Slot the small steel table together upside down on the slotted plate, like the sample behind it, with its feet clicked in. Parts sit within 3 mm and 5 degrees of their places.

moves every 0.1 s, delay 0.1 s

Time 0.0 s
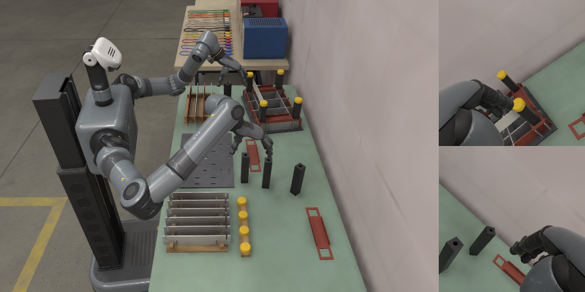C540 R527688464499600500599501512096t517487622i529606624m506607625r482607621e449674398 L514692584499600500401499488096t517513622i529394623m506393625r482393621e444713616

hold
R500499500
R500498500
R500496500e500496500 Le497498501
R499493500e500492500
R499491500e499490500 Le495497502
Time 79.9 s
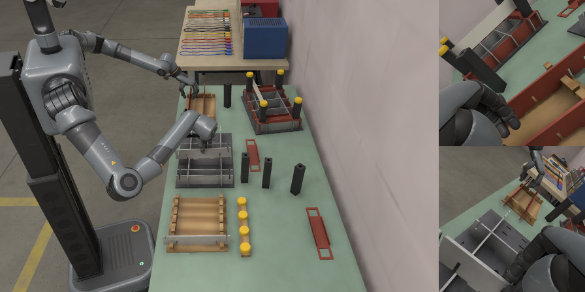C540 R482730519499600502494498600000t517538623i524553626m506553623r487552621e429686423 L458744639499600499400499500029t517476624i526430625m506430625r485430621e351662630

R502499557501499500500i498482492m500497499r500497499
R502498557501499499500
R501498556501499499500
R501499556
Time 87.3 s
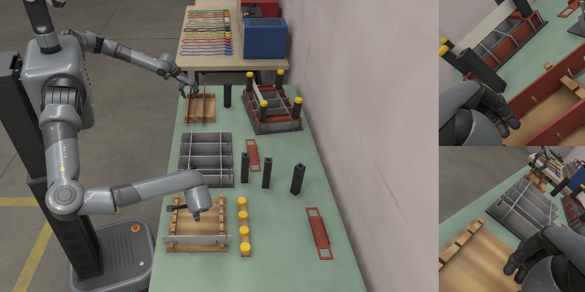C540 R481739436499600502500498600030t517523624i526570624m506570624r485570621e402669393 L458744639499600499400499500029t517476624i526430625m506430625r485430621e351662630

R499505463499500500500
R499511476
R500513488
R500509496499500500500
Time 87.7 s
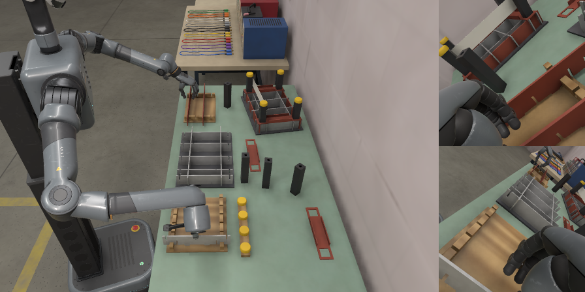C540 R480741422499600502500498600030t517523624i526570624m506570624r485570621e400668392 L458744639499600499400499500029t517476624i526430625m506430625r485430621e351662630

hold
hold
hold
R499506499t500504500i500498500m500498500r500497500
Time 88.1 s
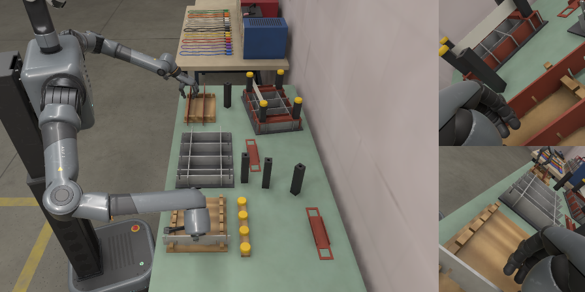C540 R480743421499600501500499600030t517523624i526570624m506570624r485570621e401669392 L458744639499600499400499500029t517476624i526430625m506430625r485430621e351662630

R498512499t500506500i500496500m500496500r500495500
R499513500m500496500r500495500
R500511500500501500500t500505500i500496500m500496500r500495500
R500507500t500504500i500496500m500496500r500495500
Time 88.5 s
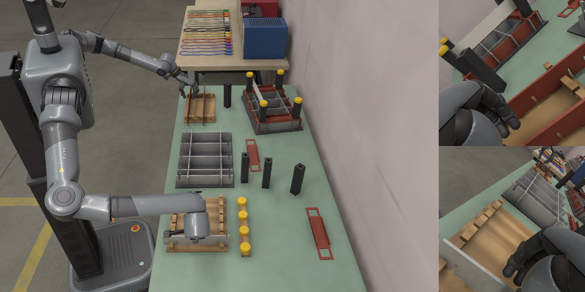C540 R480748421499600501500499600021t517529624i525566624m506566624r486565621e401670393 L458744639499600499400499500029t517476624i526430625m506430625r485430621e351662630

R500504500t500504500i500496500m500496500r500495500
R500502500t500504500i500496500m500496500r500495500
Rt500504500i500496500m500496500r500495500
Rt500505500i500496500m500496500r500495500
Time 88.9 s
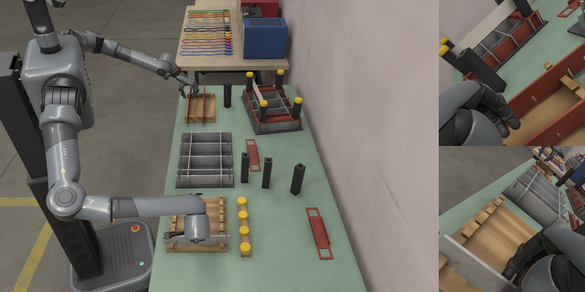C540 R480750421499600501501499600011t517534624i525561624m506561624r486559621e401671394 L458744639499600499400499500029t517476624i526430625m506430625r485430621e351662630

Rt500505500i500496500m500496500r500494500
Rt500505500i500496500m500496500r500495500
Rt500500499i500496500m500496500r500499499
Rt500500499i500495500m500495500r500500499
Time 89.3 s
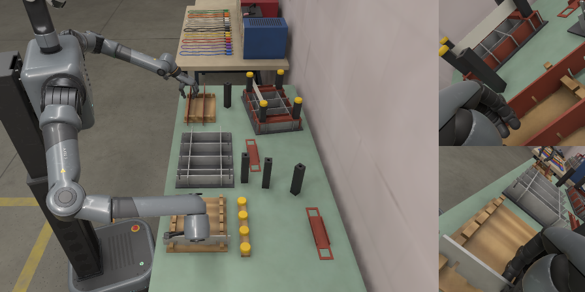C540 R480750421499600501500499600002t517537624i524556625m506556624r487555622e401671394 L458744639499600499400499500029t517476624i526430625m506430625r485430621e351662630

Ri500495500m500498500
Rt501512497i500496498m500499499r500498499
Rt503522493i499492496m500497498
Rt504529488i499489493m500494496r500497499
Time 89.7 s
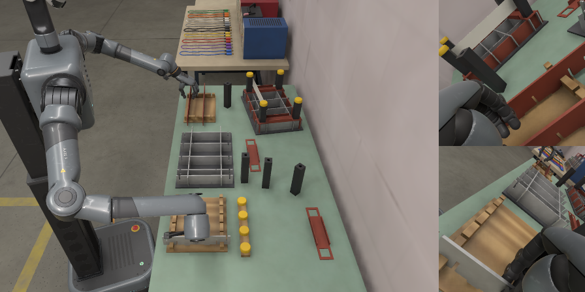C540 R480750421499600501500499600000t517538623i524554625m506555625r487554621e401671394 L458744639499600499400499500029t517476624i526430625m506430625r485430621e351662630

Rt504526489i499487494
R500495500i499486494m500492496r500495498
R500487500
R500478500
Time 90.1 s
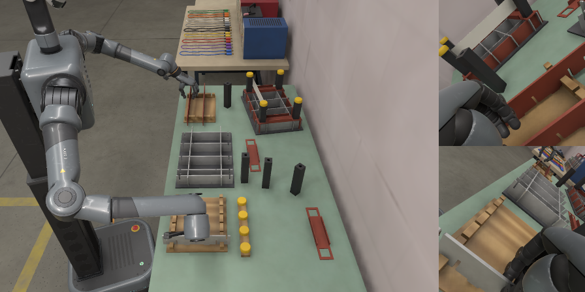C540 R480749421499600501500499600000t517540623i524555624m506555624r487555621e401671394 L458744639499600499400499500029t517476624i526430625m506430625r485430621e351662630

R500470501e497484491
R500465508500500500500e498482491
R500466520
R500474534
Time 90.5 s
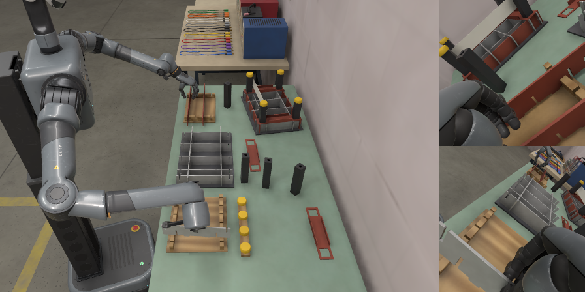C540 R480736423499600501501499600000t517540623i524555625m506554624r487553620e400665391 L458743639499600499400499500029t517476624i526430625m506430625r485430621e351662630

R501486547
R502494554501499500500
R502497556
R501497555
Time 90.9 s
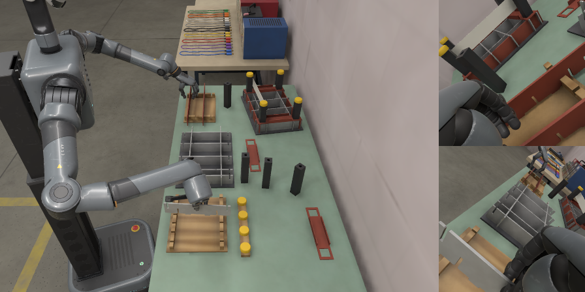C540 R481731443499600501500499600000t517540623i524555625m506554624r487553620e402665391 L458744639499600499400499500029t517476624i526430625m506430625r485430621e352662630

R500497555
R501497554501500500500
R501497555
R501497555
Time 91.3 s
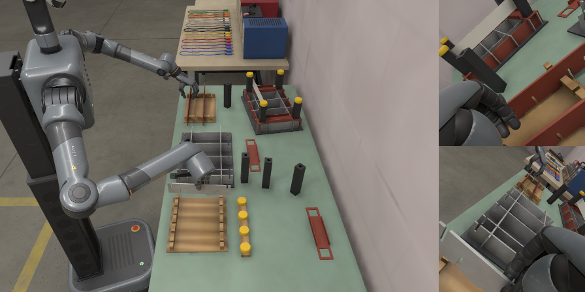C540 R481730467499600501499499600000t517540623i524555625m506554624r487553620e409670396 L458744639499600499400499500029t517476624i526430625m506430625r485430621e351662630

R501497554
R501497554
R501497555501499500500
R501498555
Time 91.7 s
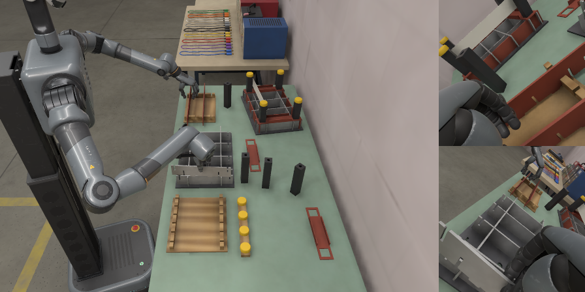C540 R482730491498600501499499600000t517540623i524555625m506554624r487553620e419676404 L458744639499600499400499500029t517476624i526430625m506430625r485430621e351662630

R501498555
R501499554
R501498554502500500500t503524490i499484493r500498499
R501499555
